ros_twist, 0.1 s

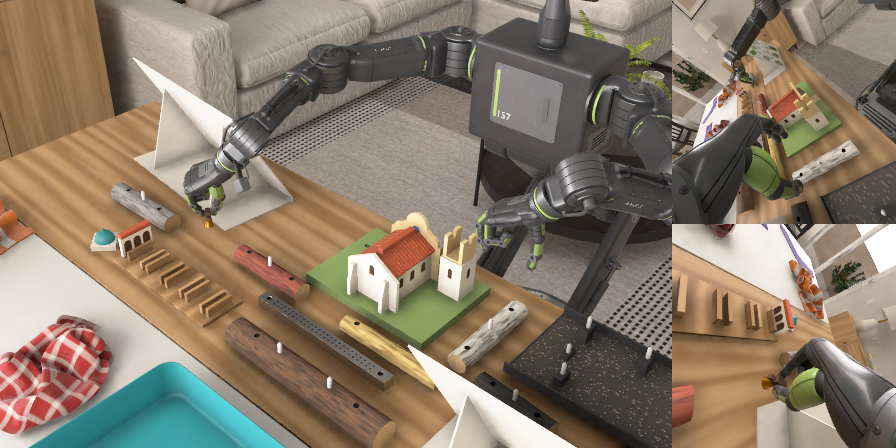R 685 -407 837, -18 -20 -96, 75 -66 0, 2, tips 15 34 124, 16 56 125, 6 45 63, -10 43 56, -22 42 50. L 544 242 982, 0 0 -100, 0 100 0, 67, tips 15 -6 124, 23 -88 125, 7 -88 125, -10 -40 66, -21 -39 60. Base. Camera 1523 765 1789, -60 -56 -57, -69 73 0

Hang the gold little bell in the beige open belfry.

right_twist: {linear: {x: -0.021, y: 0.043, z: 0.091}, angular: {x: 0.00, y: 0.00, z: 0.00}}
right_gripper: {position: 0.000}
right_thumb: {thumb_x: 0.000, thumb_y: 0.000, thumb_z: 0.000}
right_index: {index_x: 0.000, index_y: 0.000, index_z: 0.000}
right_middle: {middle_x: 0.000, middle_y: 0.000, middle_z: 0.000}
right_ring: {ring_x: 0.000, ring_y: 0.000, ring_z: 0.000}
right_little: {little_x: 0.000, little_y: 0.000, little_z: 0.000}
left_twist: {linear: {x: 0.000, y: 0.000, z: 0.000}, angular: {x: 0.00, y: 0.00, z: 0.00}}
left_gripper: {position: 0.067}
left_thumb: {thumb_x: 0.000, thumb_y: 0.000, thumb_z: 0.000}
left_index: {index_x: 0.000, index_y: 0.000, index_z: 0.000}
left_middle: {middle_x: 0.000, middle_y: 0.000, middle_z: 0.000}
left_ring: {ring_x: 0.000, ring_y: 0.000, ring_z: 0.000}
left_little: {little_x: 0.000, little_y: 0.000, little_z: 0.000}
cmd_vel: {linear: {x: 0.000, y: 0.000}, angular: {z: 0.00}}
